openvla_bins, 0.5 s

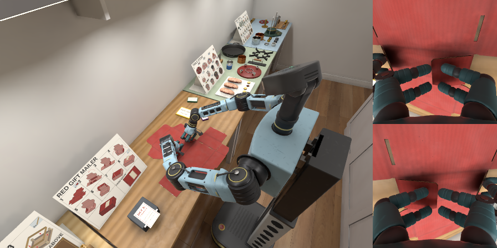R 8 118 1300, -22 80 55, -58 35 -74, 14, tips 18 -18 112, 19 13 109, -19 13 109, -19 -13 109. L -64 187 1242, 20 40 89, -59 78 -21, 14, tips 18 17 112, 19 -13 109, -19 -13 109, -19 13 109. Base. Camera 1059, -7 -68 -73

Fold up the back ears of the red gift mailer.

147 116 108 115 139 118 26 129 131 126 128 128 128 128 128 128 128 128 128 135 126 100 116 140 119 26 129 125 125 128 128 128 128 128 128 128 128 128 128 128 128
